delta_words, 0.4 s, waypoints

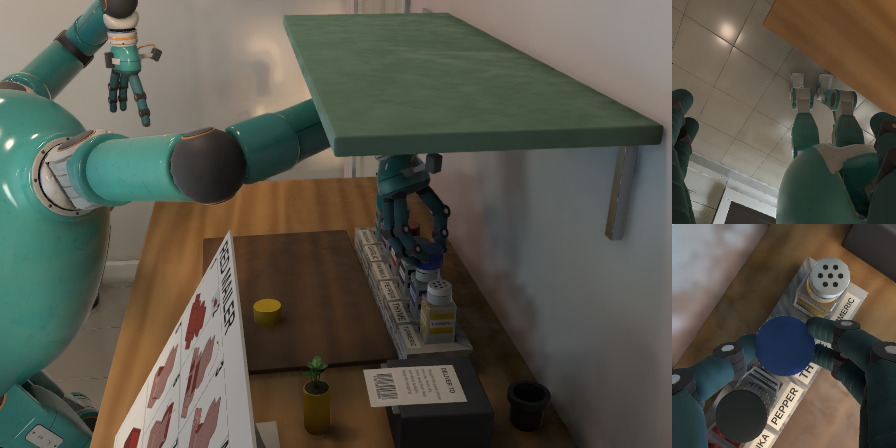R 137 472 1002, 33 87 -36, -73 0 -68, 34, tips 0 -26 145, 12 24 146, -12 26 147. L -445 422 1592, 0 100 1, 61 1 -80, 126, tips 0 75 145, 12 -74 147, -12 -74 147. Base. Camera 617, 0 40 92, 100 0 0

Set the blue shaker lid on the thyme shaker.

R down 8 tipaway 0 close 15t500532485i500474490m500472490 L right 0 B500500500
